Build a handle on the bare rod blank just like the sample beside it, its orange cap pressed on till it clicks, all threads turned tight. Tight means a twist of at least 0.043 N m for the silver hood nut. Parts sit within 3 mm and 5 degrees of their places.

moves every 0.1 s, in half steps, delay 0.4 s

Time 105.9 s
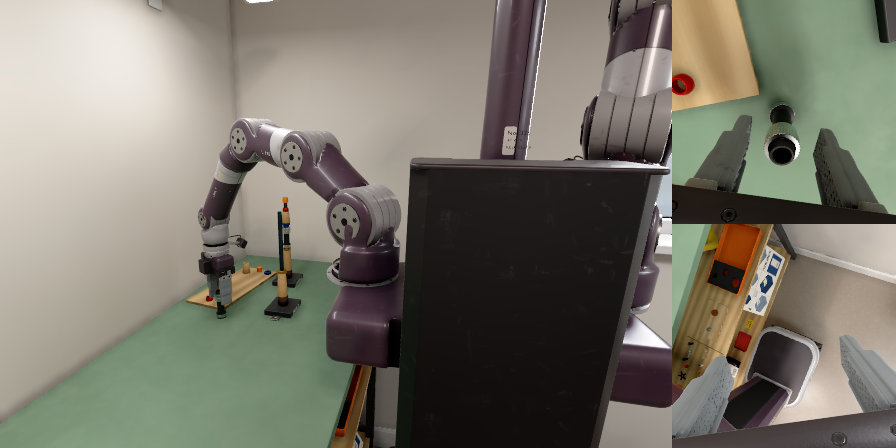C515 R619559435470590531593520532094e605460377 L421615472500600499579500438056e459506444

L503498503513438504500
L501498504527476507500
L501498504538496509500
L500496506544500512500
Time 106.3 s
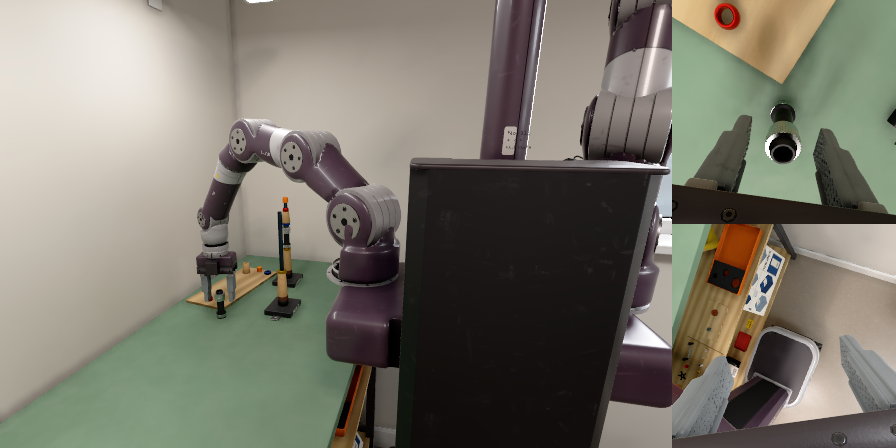C515 R619559435470590531593520532094e605460377 L421615472500600500600500509056e459507444

L499494504544498515500
L497494503543494516500
L496494501541486518500
L496494501539476518500
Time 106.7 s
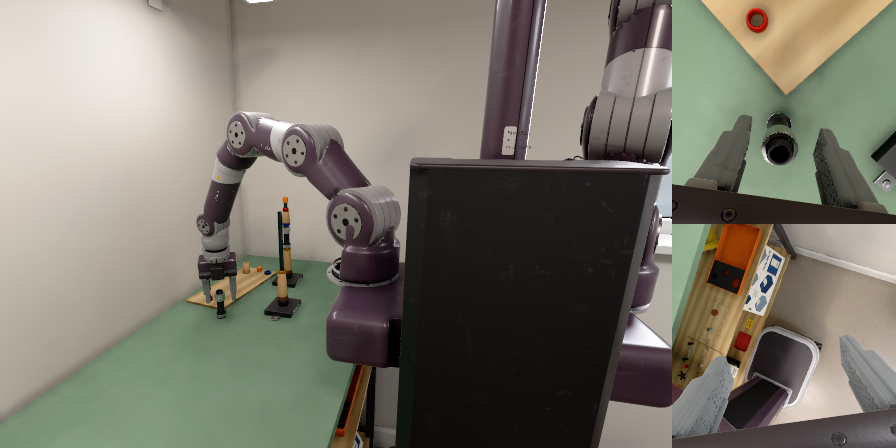C515 R619559435470590531593520532094e605460377 L421615473495598520596500528056e459503440

L496494501536470518500
L496492501534470516500e557542464
Re500500500 L496492499529476514500e542534474
L496494499520482511500e527524484
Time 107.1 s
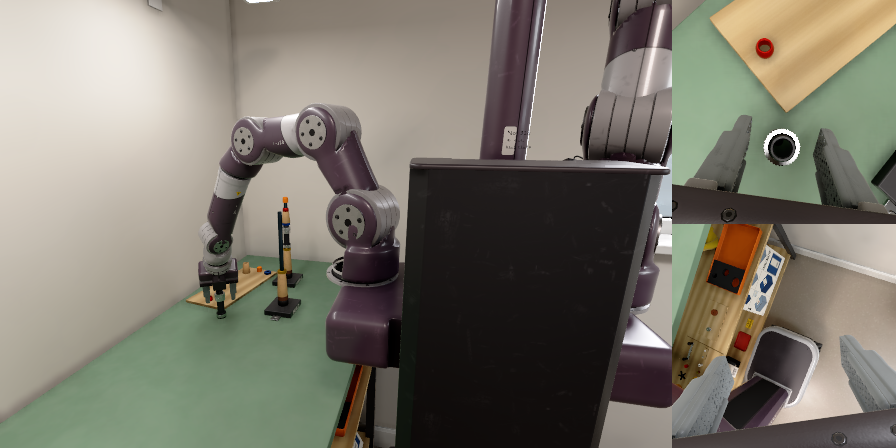C515 R619559435470590531593520532094e605460377 L420614474481586546593502536056e464506429

L499496501511490508500
hold
hold
L501498499
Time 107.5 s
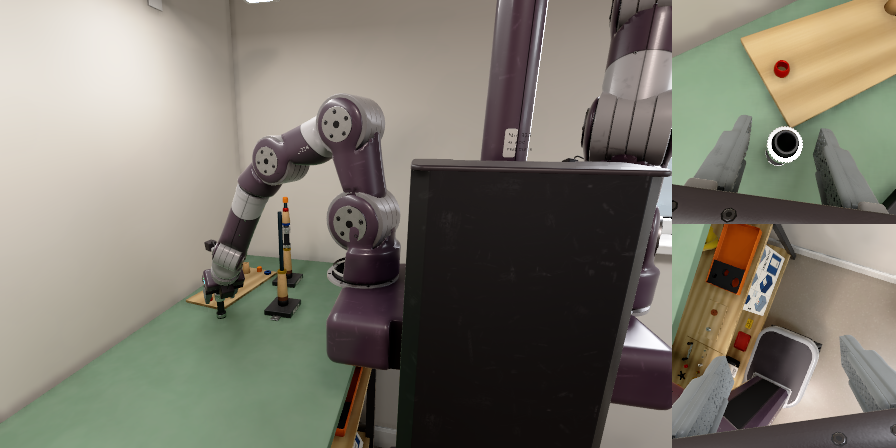C515 R619559435470590531593520532094e605461376 L419613474462572558584501554056e476515421

L501502499500500500488
L503516500e487508507
L504534501e479518513
L501542501e476526513
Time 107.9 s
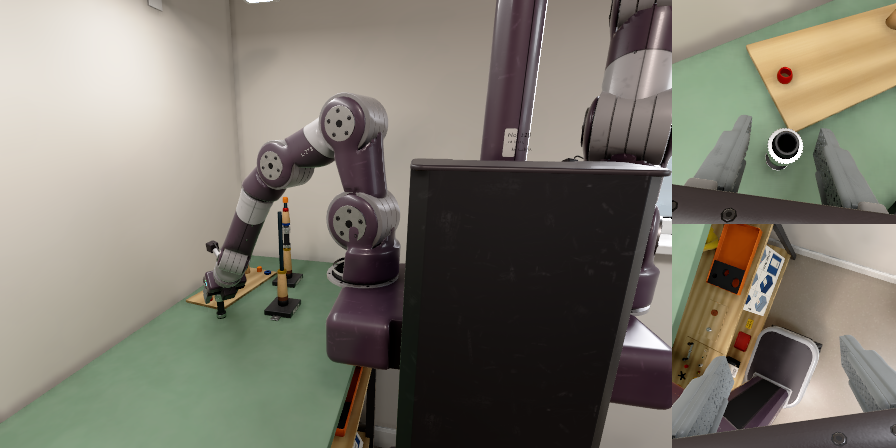C515 R619559435470590531593520532094e605461377 L418613474459569559582501557056e478517420

Re497502497 L500544500e479532510
L501534499e483524509
L503520497
L503508500
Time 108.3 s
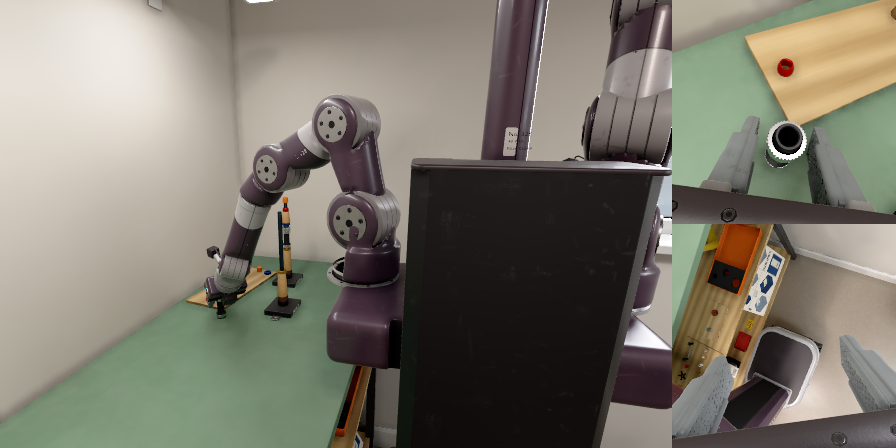C515 R619559435470590531593520532094e605460377 L419618474459569559582501557044e476519422

L503502500
hold
L501498499
L501498499500500500472
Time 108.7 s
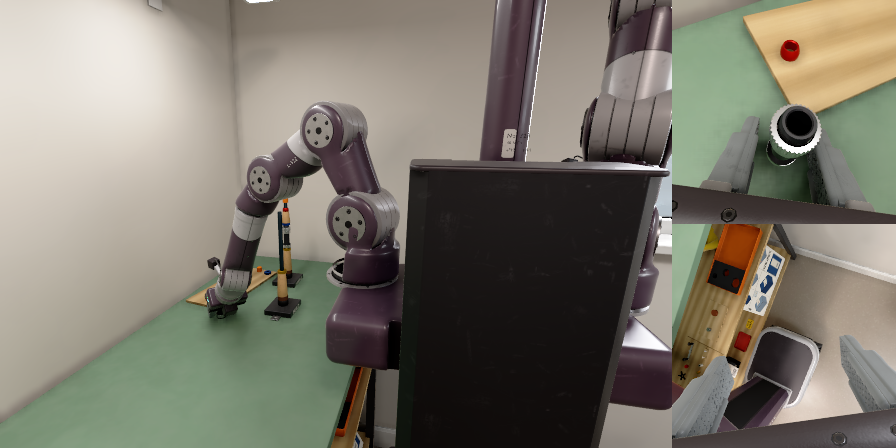C515 R619559435470590531593520532094e605461376 L418625474459569559582501557044e472524424

hold
hold
hold
hold
hold
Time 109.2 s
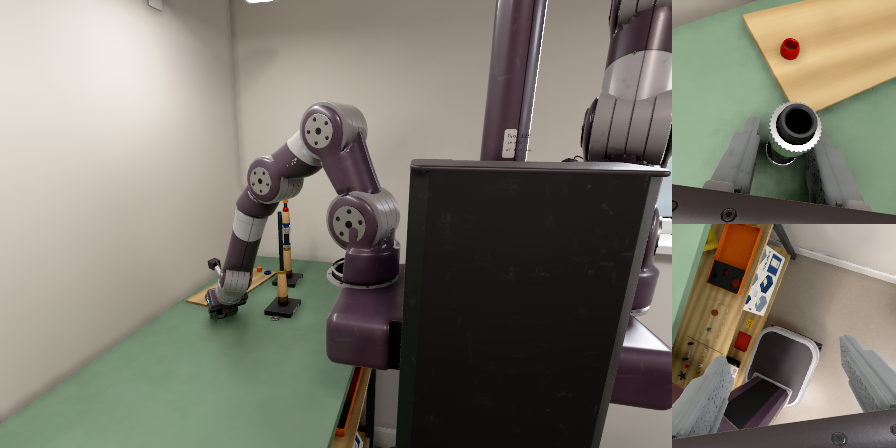C515 R619559435470590531593520532094e605461377 L419625474459569559582501557026e472524424

Re500498500 L503470500500502500500e497470500
Re499498499 L506440500500504500500e500442497
L518416498500510500500
R504500499 L534406494501516499500
L548402491501520499500
L555402492500524500500
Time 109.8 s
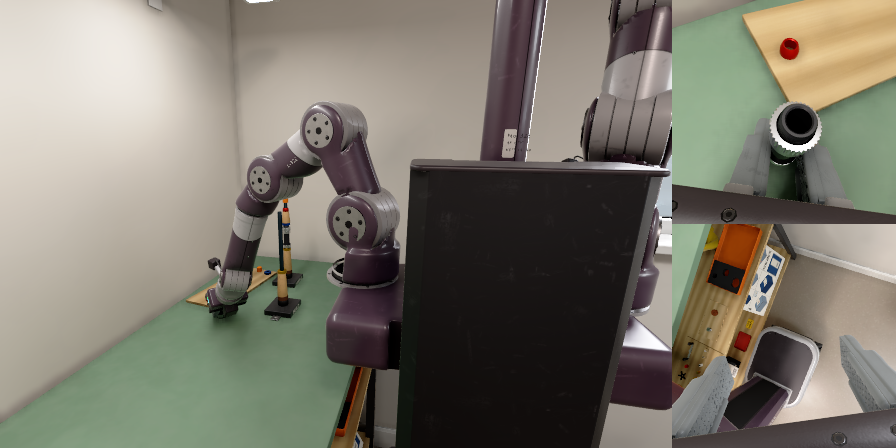C515 R619559435470590531593520532094e605461377 L419623474459569559583501556025e472522424

L558404492499526499500
L558406492500526497500
Re500502500 L558410492500526497500e524414481
Re499502501 L556412490501526499500e517412486
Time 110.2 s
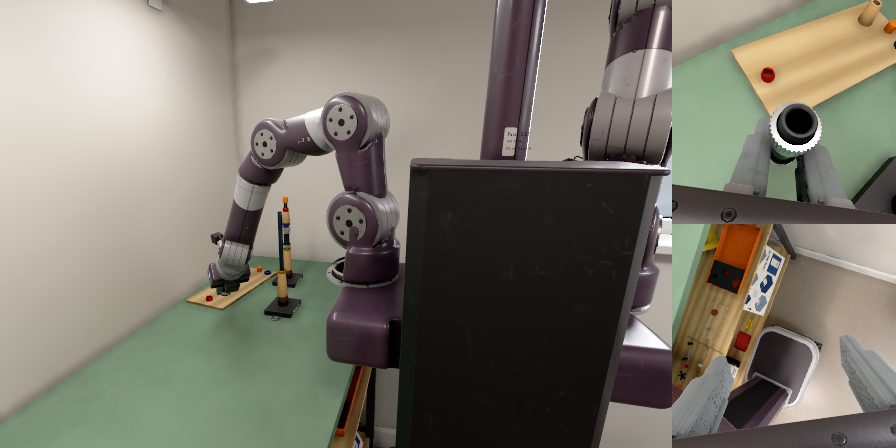C515 R619559435470590531593520532094e605461377 L425604473464569563588501548025e477505420

Re501500499 L556416490501526499500e521418484
Re501500499 L555418492500526497500e529428481
Re501500499 L555420492500526497500e536436479
Re501500499 L556422490500526497500e541444478
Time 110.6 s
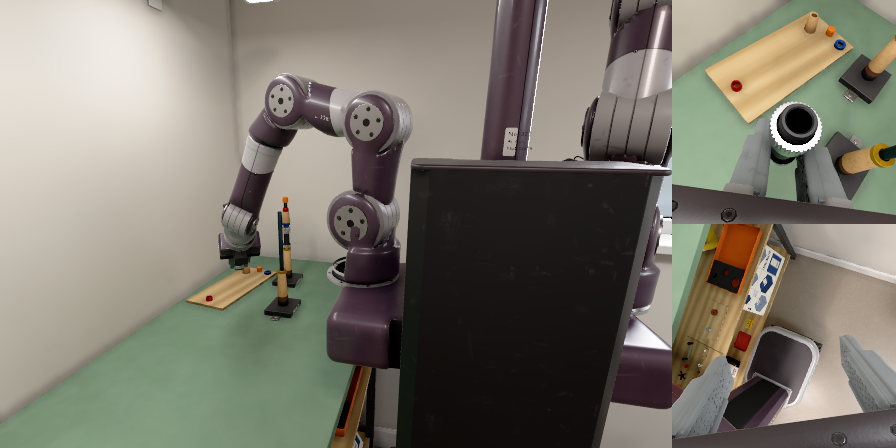C515 R619559435470590531593520532094e605461377 L437585471476569568595501532025e485487415

Re501500499 L556422490501526499500e545448476
L554426490501524499500e549458475
Re503498503 L545436491501520499500e542468479
L537450494499516499500
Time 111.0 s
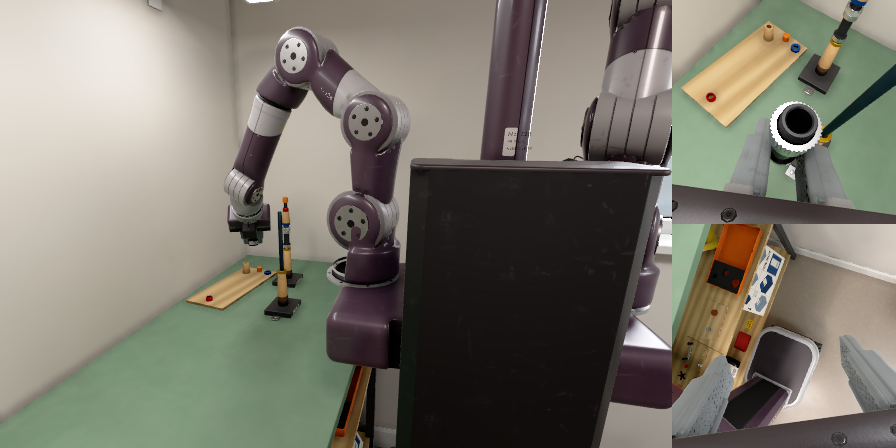C515 R619559435470590531593520532094e605461377 L448568469488570571599501515025e491471411

L523472497499510499500
L508488500
hold
hold
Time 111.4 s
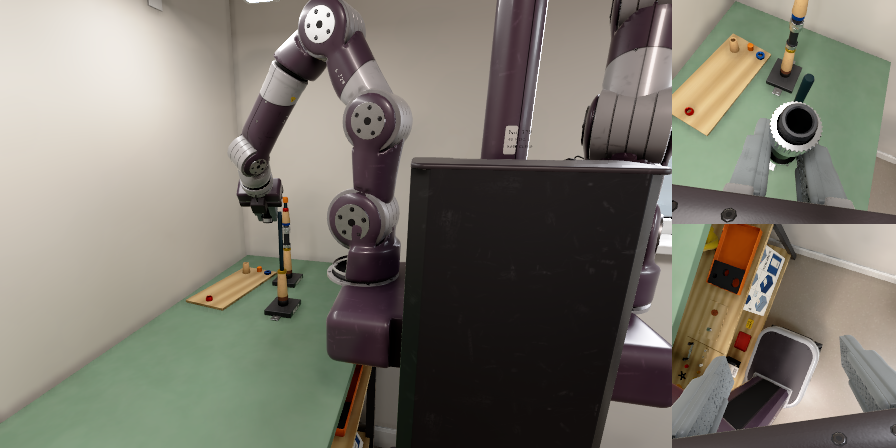C515 R619559435470590531593520532094e605460377 L459553467499569572600501500025e502462405

hold
hold
L503500517
L504500537
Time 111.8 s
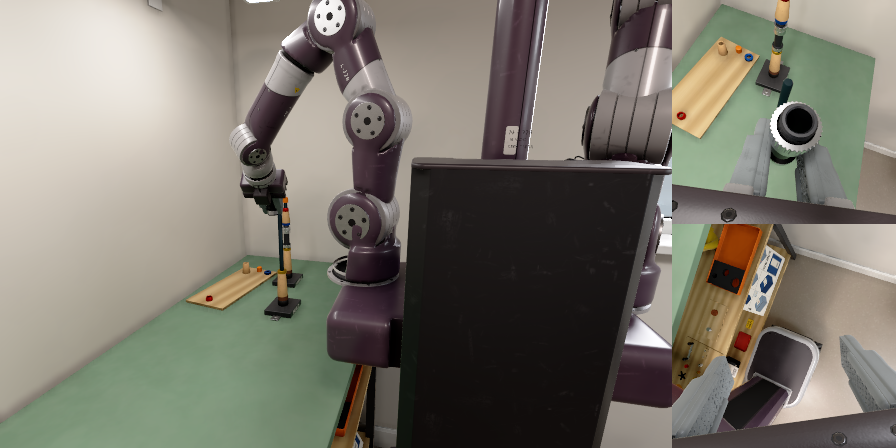C515 R619559435470590531593520532094e605461377 L461549466503570572600500495025e504461404

L502502547
L502500549
L504500548
L504500548
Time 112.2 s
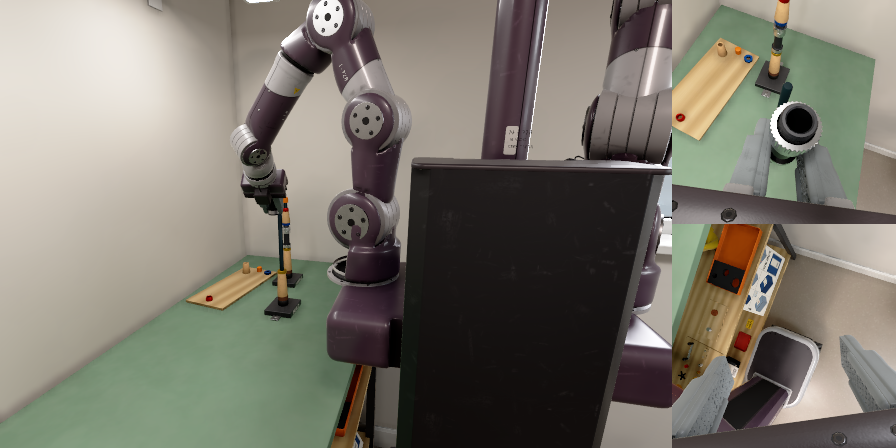C515 R619559434470590531593520532094e605461377 L462549469503570572600500495025e504461405

L504502545
L504504540
L502508524
L502512510
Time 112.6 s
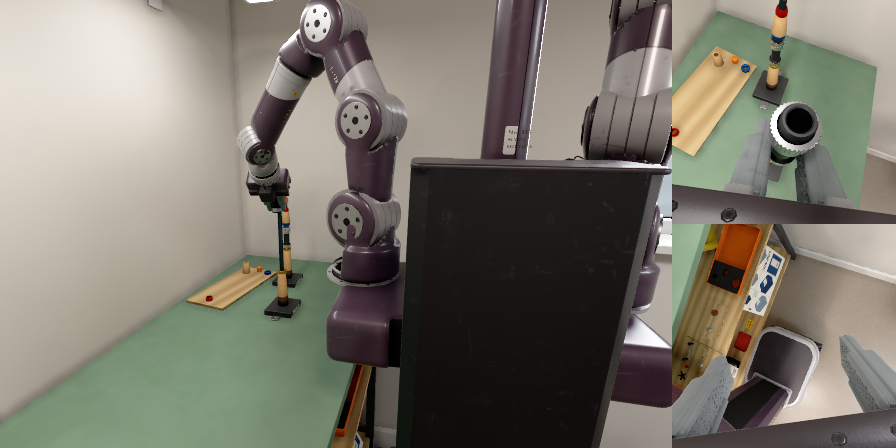C515 R619559435470590531593520532094e605461377 L462550479503570571600500495025e501462409

L501510501
L501510499
hold
hold
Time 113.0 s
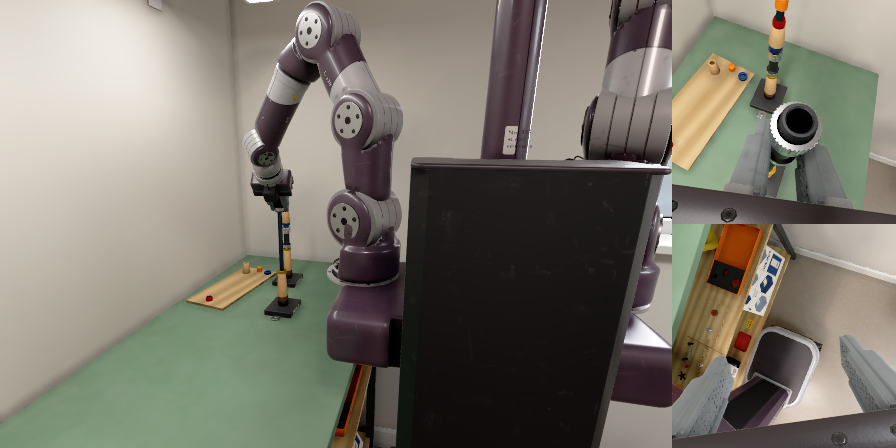C515 R619559435470590531593520532094e605461377 L462552486503570572600500495025e499463413

hold
hold
L503524500
L501554501
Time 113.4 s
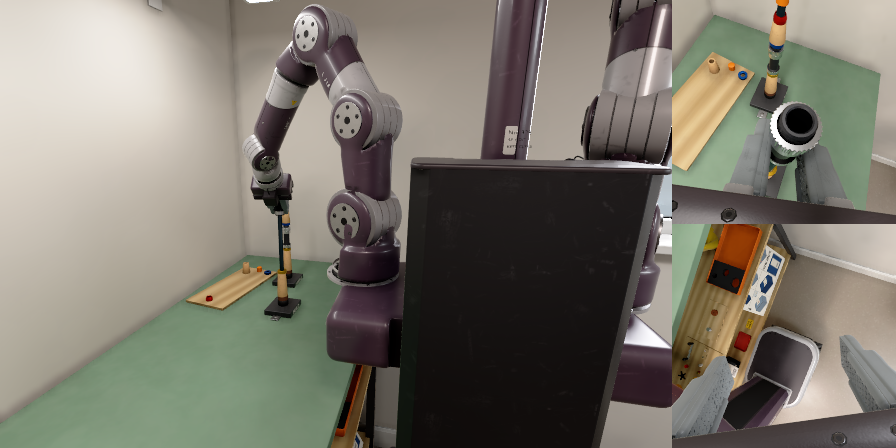C515 R619559435470590531593520532094e605461377 L462554486503570572600500495025e497464414

L501578501
L503588500
L503594500
L503594500
L503588500e454560539
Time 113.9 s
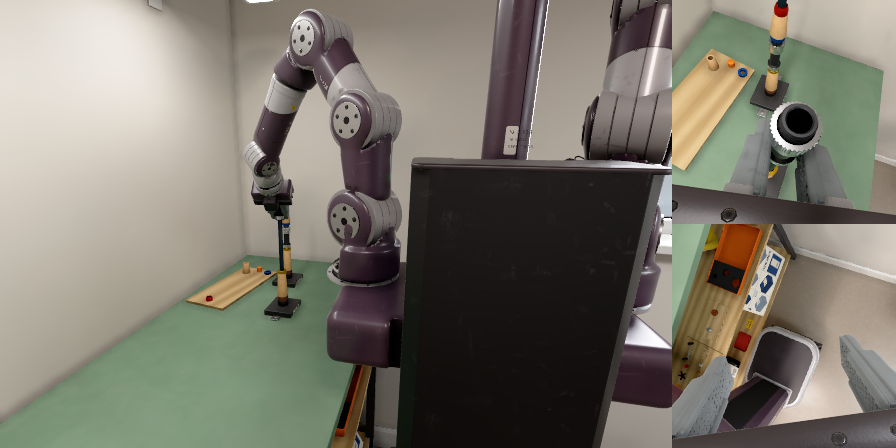C515 R619559434470590531593520532094e605461377 L462559486503570572600500495025e495466416

L503580500e457556536
L503558500
L503536500
L503520500
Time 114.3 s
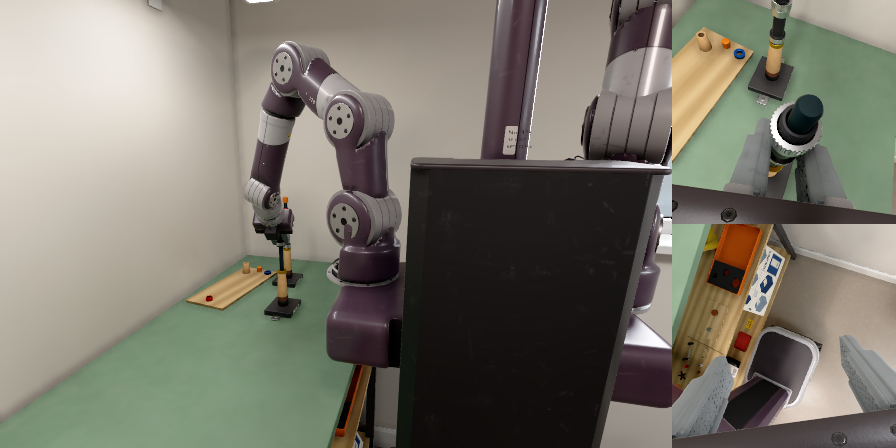C515 R619559435470590531593520532094e605461377 L462578486503570572600500495025e485477424

L503514500
L503514500
L503514500
hold
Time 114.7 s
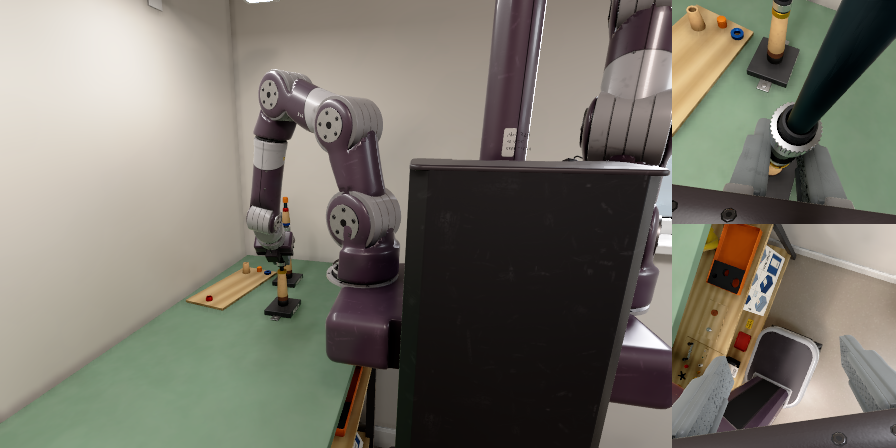C515 R619559435470590531593520532094e605461376 L462591486503570572600500495025e478486430

L503506500500502500500
hold
hold
L501504501499500499520
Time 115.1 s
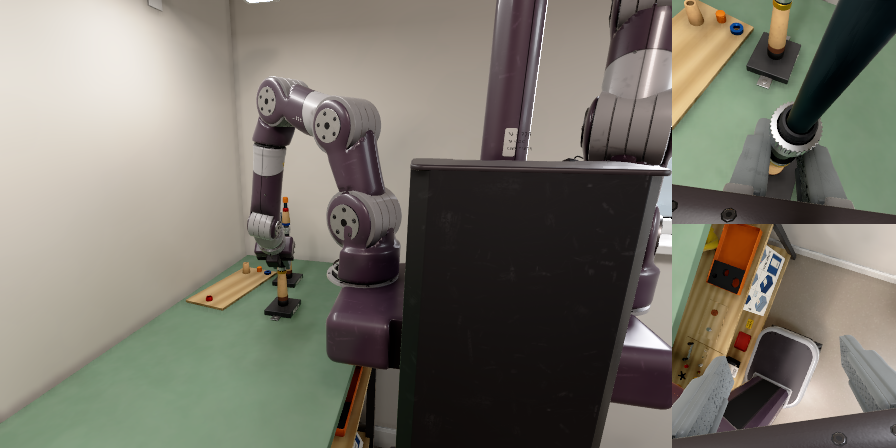C515 R619559435470590531593520532094e605461376 L462594486503569572600501495025e477488431

L501500499
hold
hold
hold
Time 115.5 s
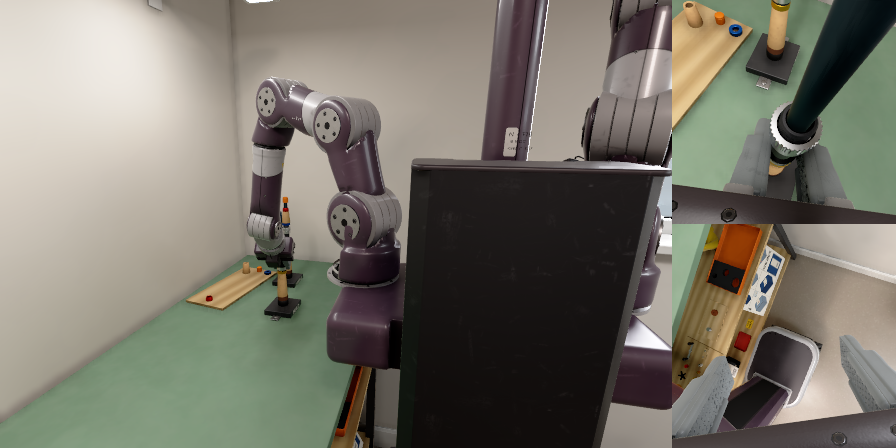C515 R619559434470590531593520532094e605461377 L462594486503569572600501494025e477489431

hold
hold
L500496477
L499494452
L497492428
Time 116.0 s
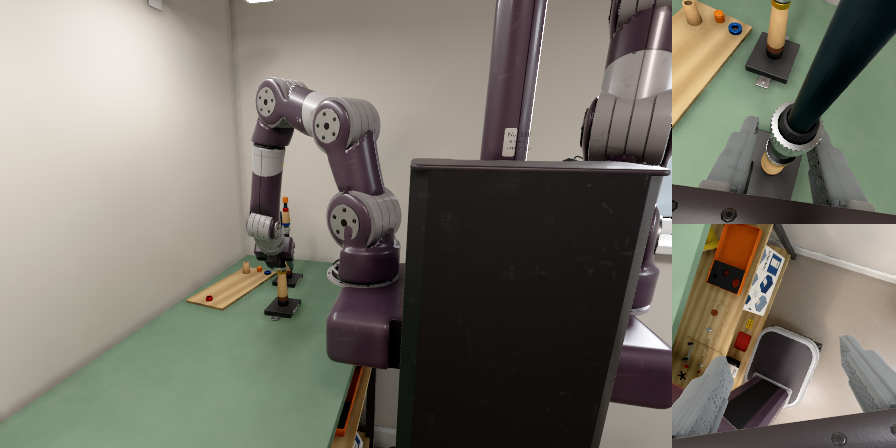C515 R619559435470590531593520532094e605461376 L462594486504569572600500495045e476489431

L497492417
L497494408
L497498408
L495500407
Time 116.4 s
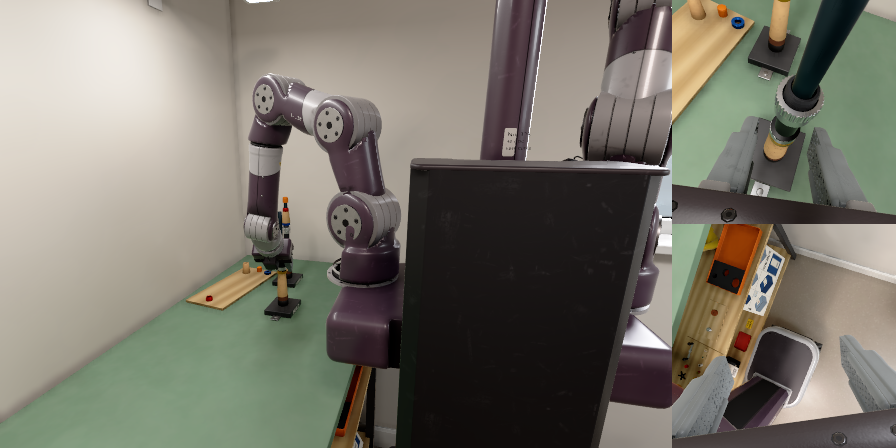C515 R619559435470590531593520532094e605461377 L462594480504569572600500495045e476488428

L495500407
L497500408
L497500411
L499500426
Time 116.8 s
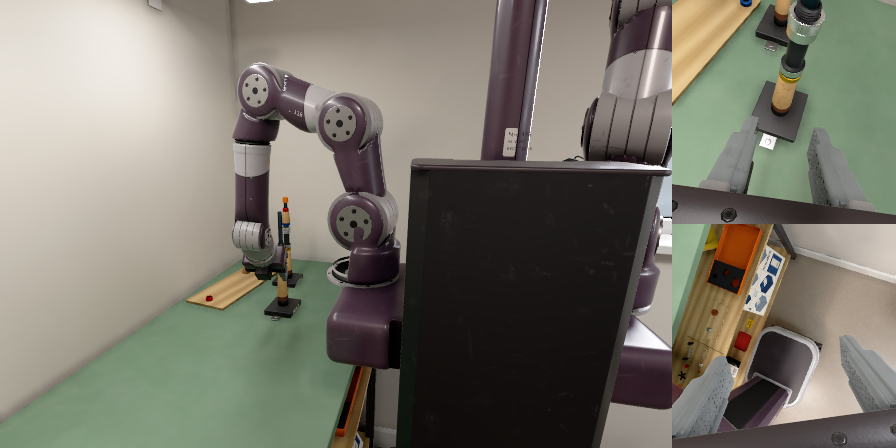C515 R619559435470590531593520532094e605461377 L461593460503569572600501495045e472485416

L500500448
L501500473
L500500492
hold
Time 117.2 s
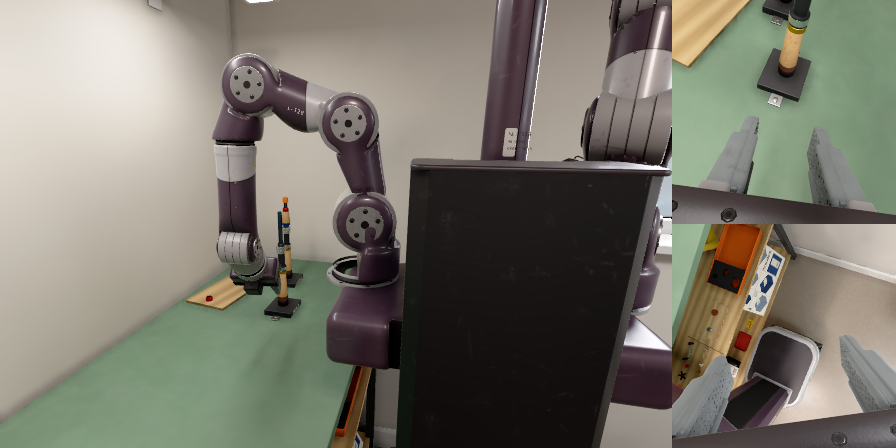C515 R619559435470590531593520532094e605461377 L460593441503569572600501495045e469485401

hold
hold
hold
B502499499
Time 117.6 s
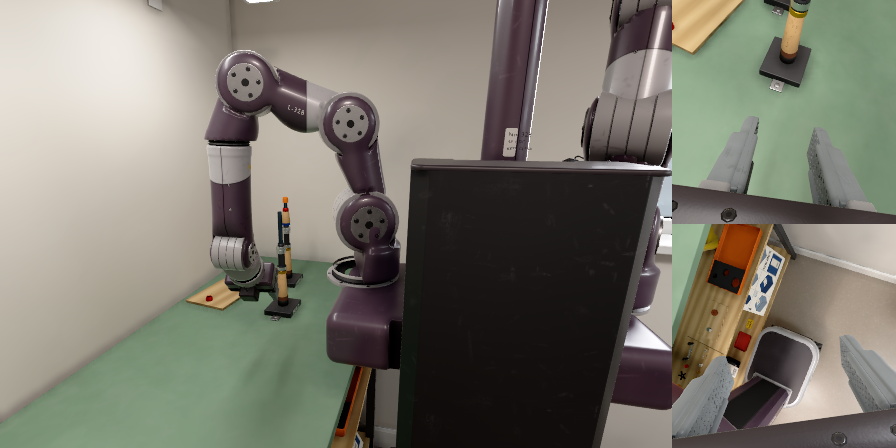C515 R619559435470590531593520532094e605461376 L459593436504569572600500495045e469485395

B510496499
B520492500
B531487501
B540483500
B549479500
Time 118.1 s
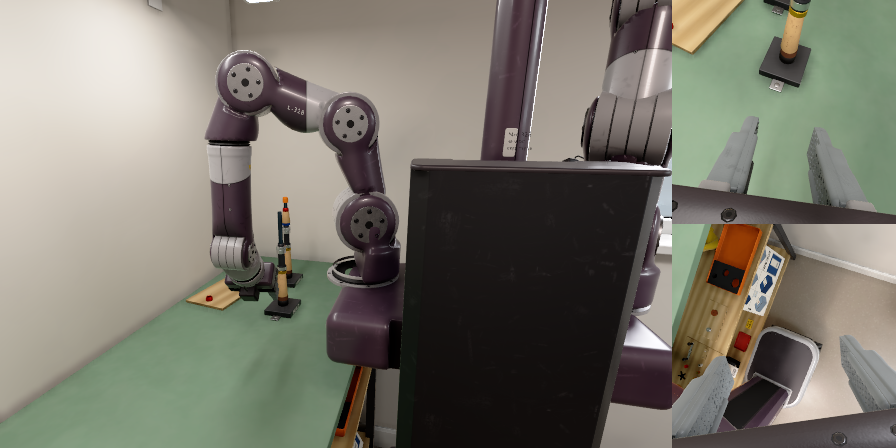C515 R619559435470590531593520532094e605461377 L460593436504569572600500494045e469485396

B555476500
B559475501
B562474501
B563473501
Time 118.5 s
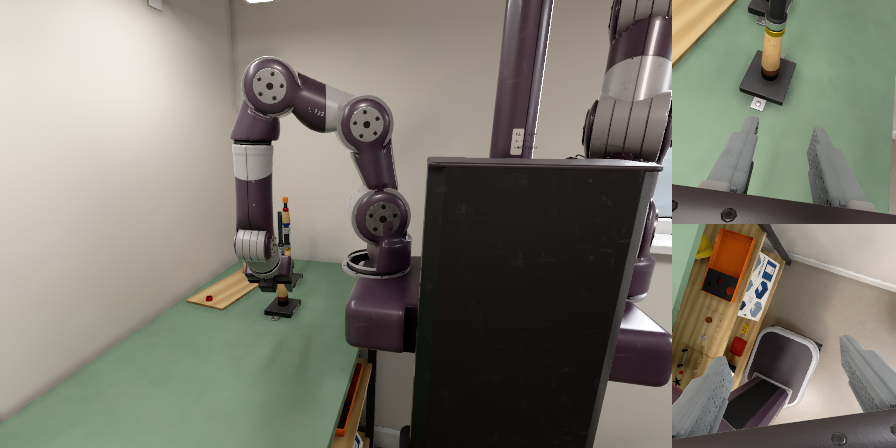C515 R628559447470590531593520532094e613461388 L469593449504569572600500494045e477485407

B561474500
B557475500
B552477500
B545481500
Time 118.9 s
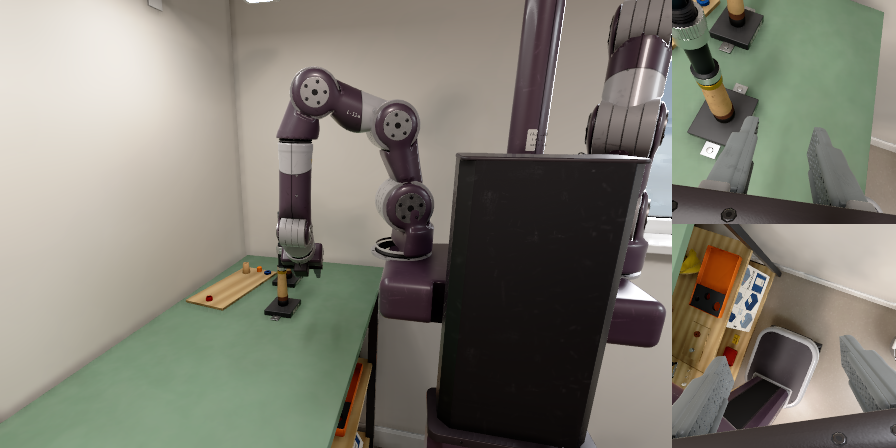C515 R644559470470590531593520532094e628461409 L484593471504569572600500495045e492485428

B537485500
B527489501
B517493501
hold
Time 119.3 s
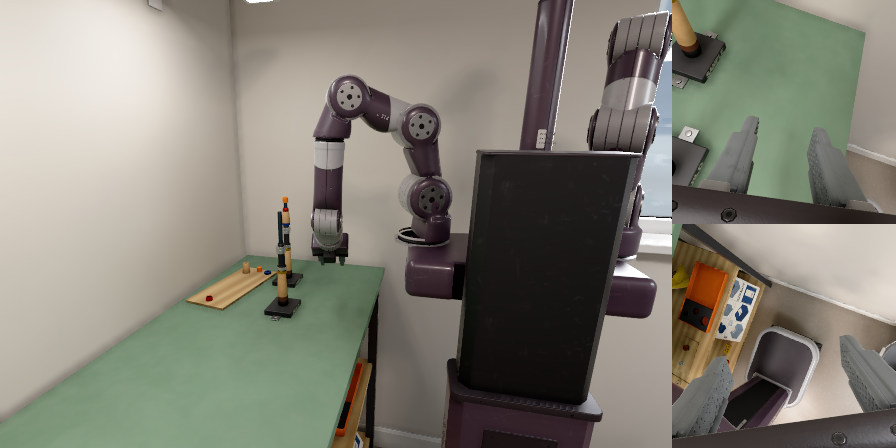C515 R660560491470590531593520532094e643461430 L500593492503570572600501495045e507485449

hold
hold
hold
hold
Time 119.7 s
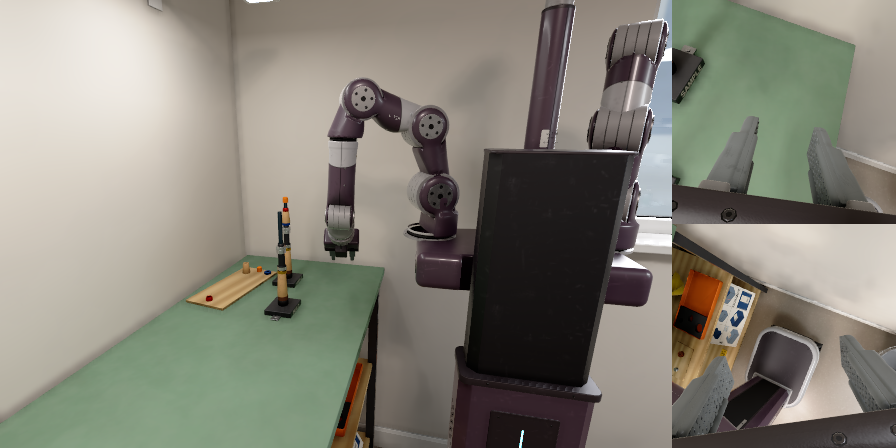C515 R666560501470590531593520532094e651461441 L506593501503570572600501495045e515485460

hold
hold
hold
L498488525500498500481
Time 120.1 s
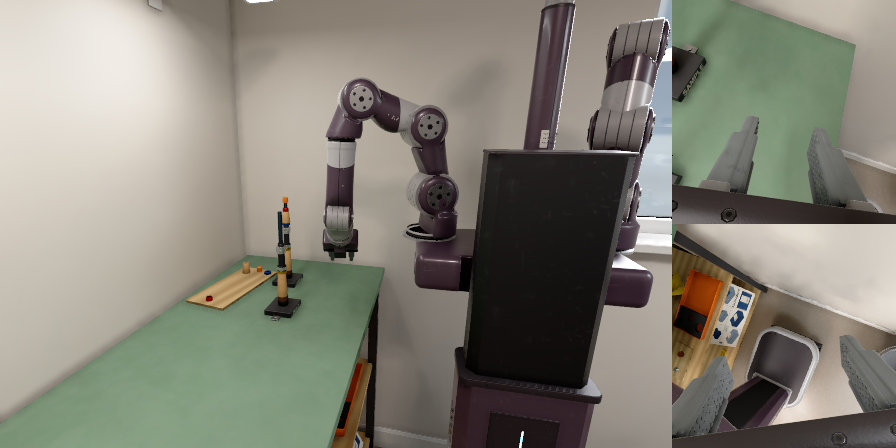C515 R665559499470590531593520532094e651461442 L505593500503569572600500495045e515485460

L495474554
L491462578499496501500
L486454589499494501500
L477448592500494500500
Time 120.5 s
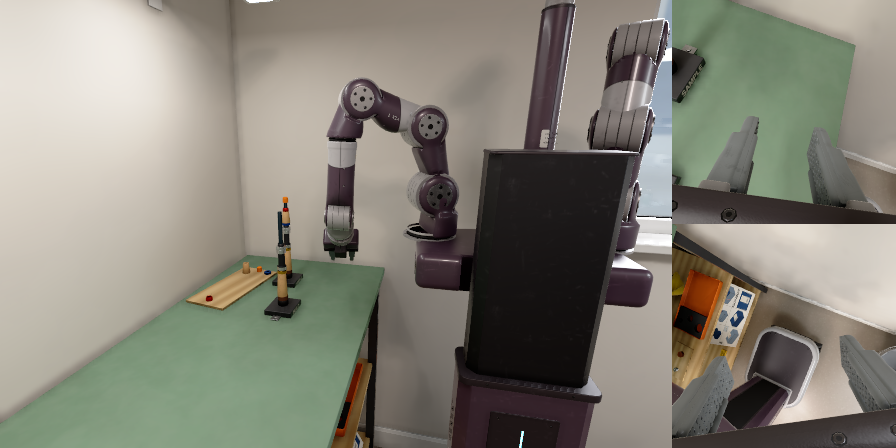C515 R665559500470590531593520532094e651461442 L505593501503570572600500495040e515485460

L469442590500494500500
L458440584501494501500
L452440581501494501500
L446440576501492501500
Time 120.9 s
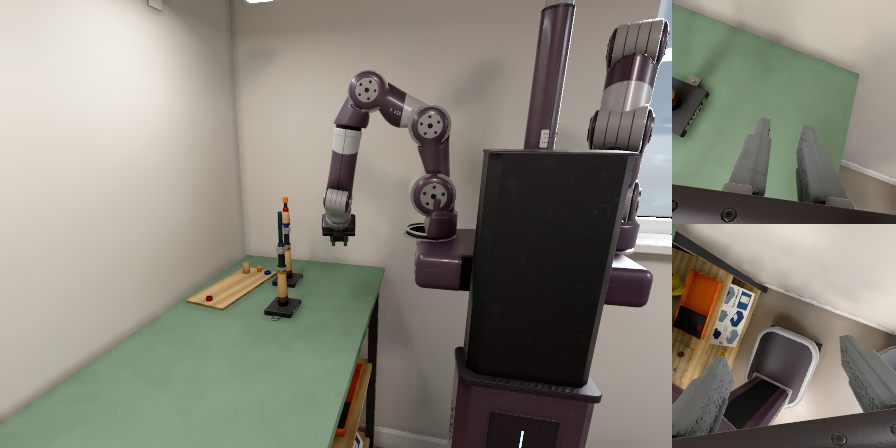C515 R665559500470590531593520532094e651461442 L503585518501571571600500498026e521479471

L442438572500492500500
L435440568500494500500
L427442563501494501500
L422444558501492501500
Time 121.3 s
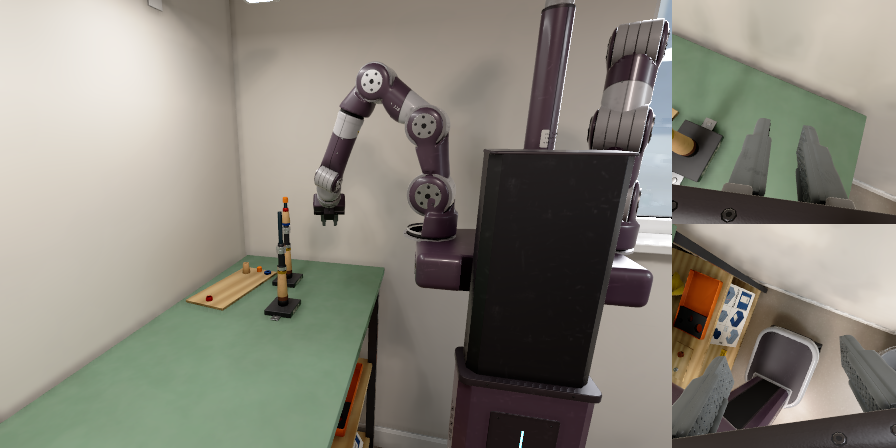C515 R665559500470590531593520532094e651461442 L494573535498571570600500503026e527473479

L417446554500492500500
L412452548500492500500
L407458544500490503500
L399468538500490503500
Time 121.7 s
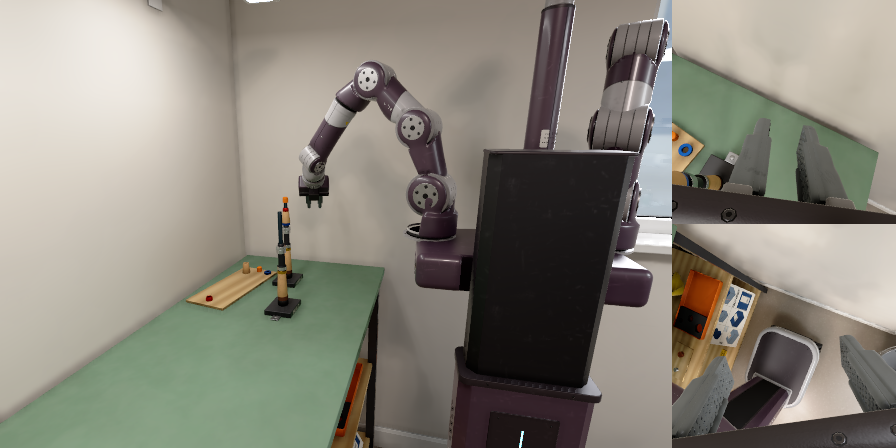C515 R665559500470590531593520532094e651461442 L479561549495571570600500507026e526472484

L396480533500490503500
L394504523500488503500
L400526514501488501500
L411552503500488500500
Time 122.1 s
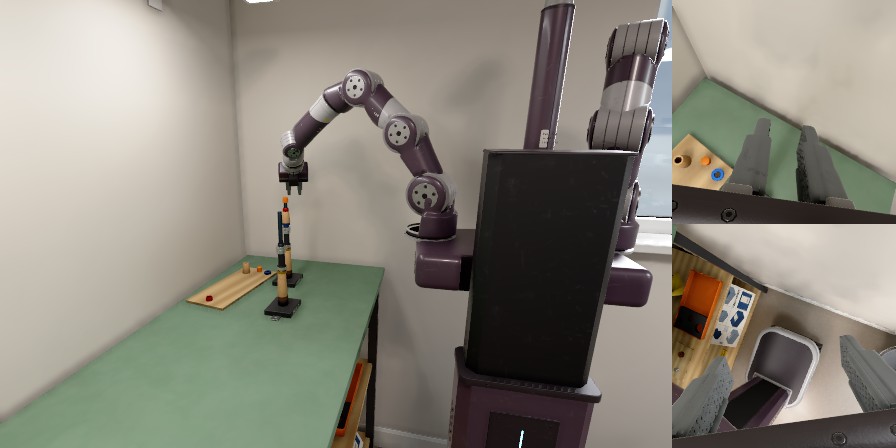C515 R665559500470590531593520532094e651461442 L460552559491572569599500513026e519475489

L426574493500490503500
L447590488500490503500
L464598482500492503500
L478602479500492503500
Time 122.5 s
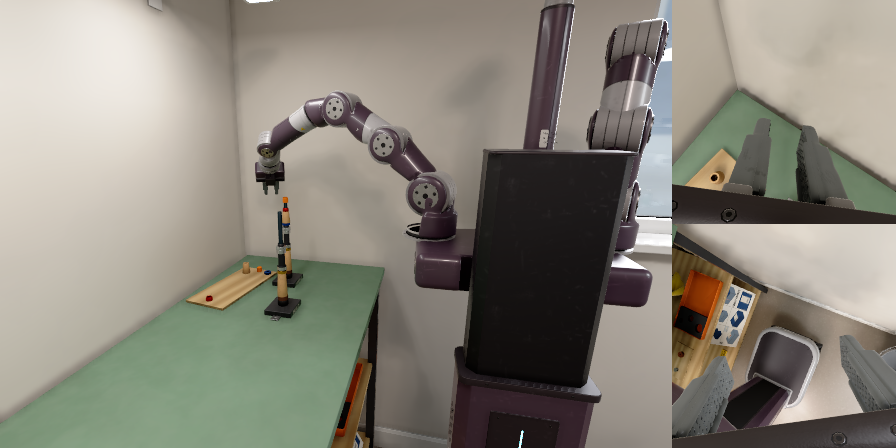C515 R665559500470590531593520532094e651461442 L439555563487573567598499520026e506488494

L487604479501492501500
L495602479500494500500
L501600479499496501500
L507596479499496501500
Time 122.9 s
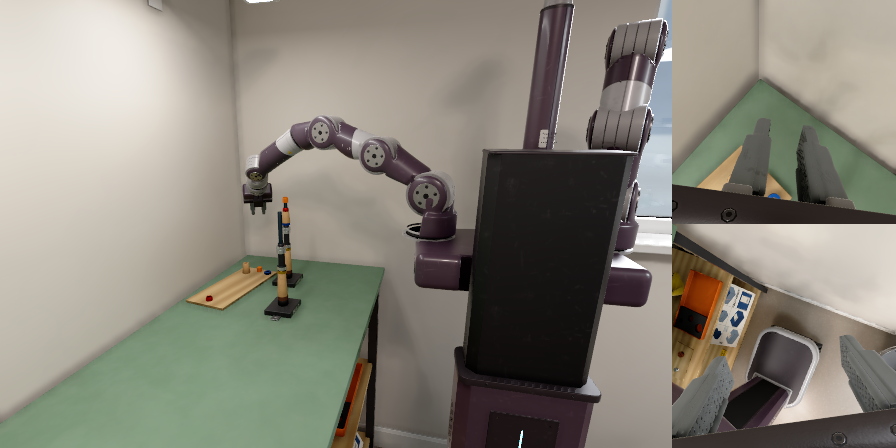C515 R665559500470590531593520532094e651461442 L429575561483573566597500526026e497502496

L508588480499496501500
L508574483500496500500
L507556487
L506530491
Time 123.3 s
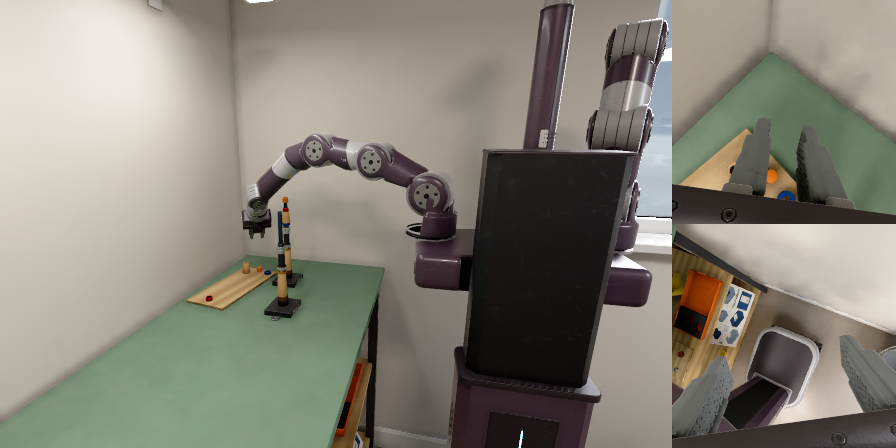C515 R665559500470590531593520532094e651461442 L428596557480573565596500529026e492514496

hold
L504500499
L503498500
L501500499
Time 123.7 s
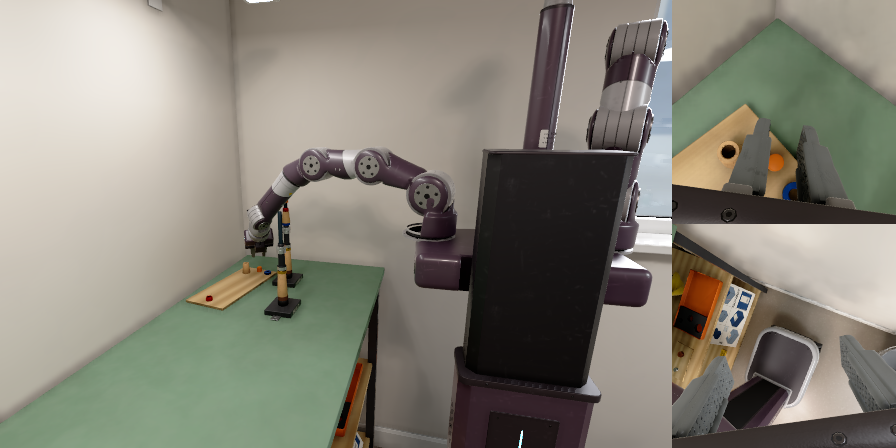C515 R665559500470590531593520532094e651461442 L429611554479573565595500531026e490523496

L501514493
L503530489
L503540491
L501540496
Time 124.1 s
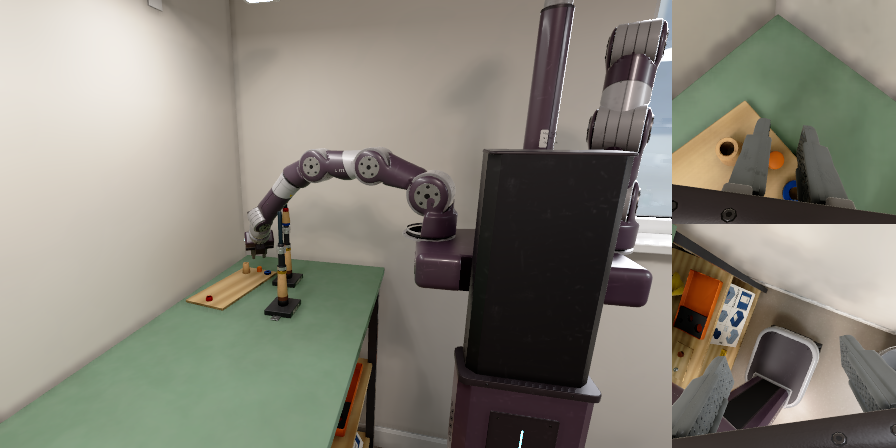C515 R665559500470590531593520532094e651461442 L429611554479573565595500531026e490524496

L501532499
L501522499
hold
hold
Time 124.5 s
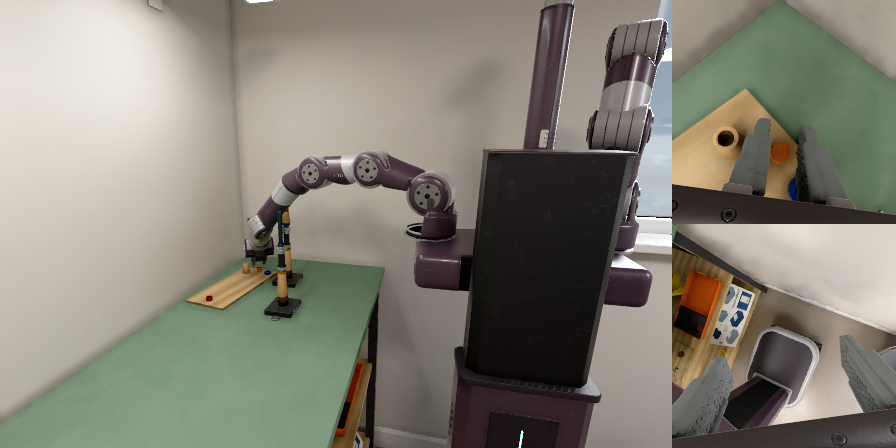C515 R665559500470590531593520532094e651461442 L429618552479574565595500531026e489529495

hold
L503498500
L503498500499498501483
hold
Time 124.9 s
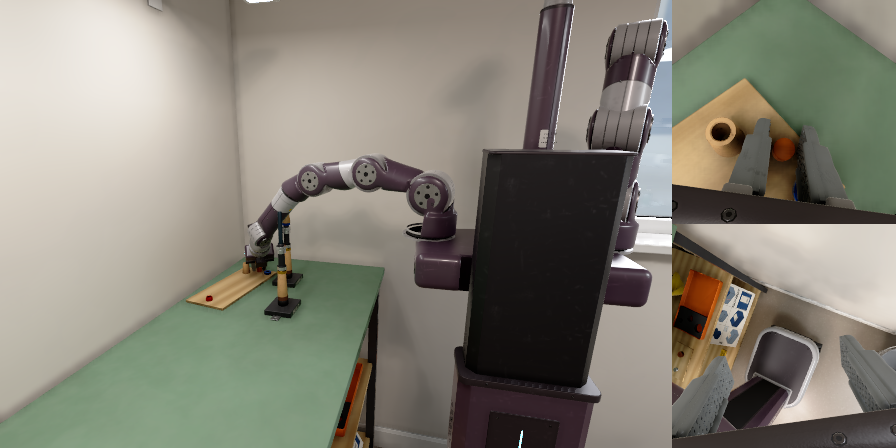C515 R665559500470590531593520532094e651461442 L429623552479573565595500531026e489534495

L501498499500500500500
hold
hold
hold
hold
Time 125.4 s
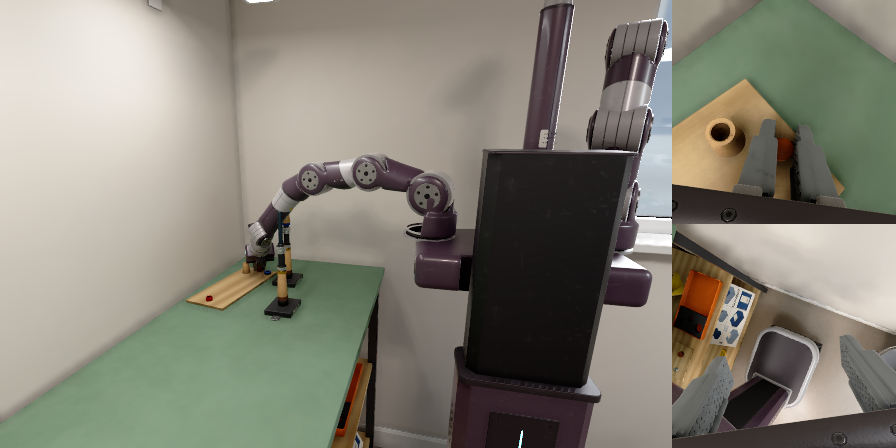C515 R665559500470590531593520532094e651461442 L429622552478574564595501532017e489533496

L501468499
L501444496500496500500
L495452482500486500500
L492478468500474500500
L488500458500466500500
